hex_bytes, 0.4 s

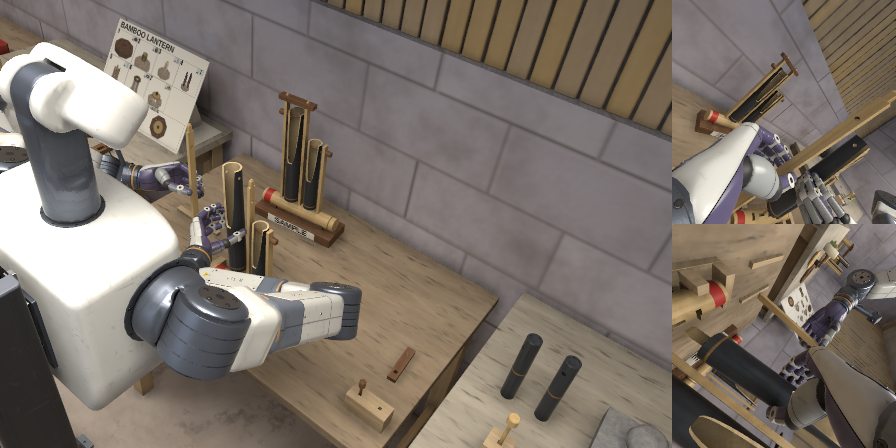R -147 906 1022, 72 2 70, -69 11 71, 38, tips 17 18 126, 21 72 127, 4 71 127, -12 83 122, -28 85 110. L -253 873 1109, 77 4 -64, -64 1 -77, 12, tips 16 -33 124, 21 -59 125, 4 -59 125, -12 -69 122, -28 -71 109. Base. Camera 1133, 7 65 76, 99 -10 0

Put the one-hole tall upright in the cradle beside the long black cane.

837801814800800800C17800800800800800800800800800800800800800800800800800800800800800FFF800800800800800800800800800800800800800800800800800800
